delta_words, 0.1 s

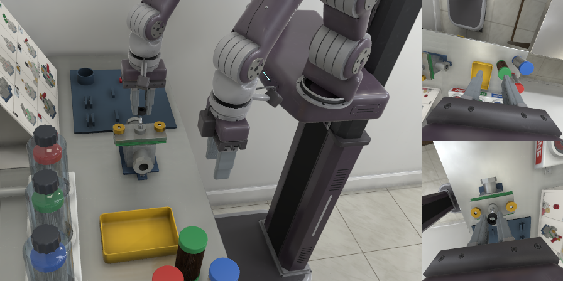R -69 684 888, 0 100 0, -97 0 -26, 22. L 97 586 622, 1 100 0, 27 0 -96, 43. Base. Camera 1698, 9 65 76, 99 -14 0

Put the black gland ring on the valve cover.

R down 8 near 1 tipaway 0 close 21 L right 0 B500500500
